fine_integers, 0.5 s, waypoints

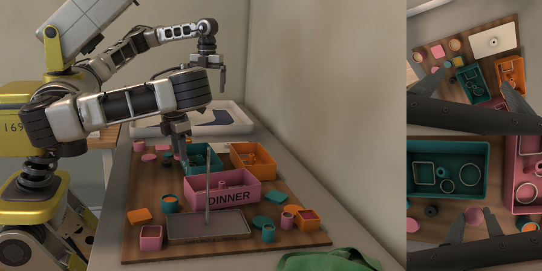R 345 48 892, 13 5 -99, 35 -94 -1, 36. L 460 279 1049, 0 0 -100, 87 -50 0, 110. Base. Camera 260 -951 1310, 15 93 -34, 99 -15 2
34537,4847,89195,-30556,-5499,-2119,3641,46042,27940,104868,27169,15735,-30,11000,0,0,0

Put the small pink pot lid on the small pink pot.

48089,-10064,89168,-31359,2237,-2188,2643,46039,27960,104863,27173,15738,-30,11000,-23,1,-2
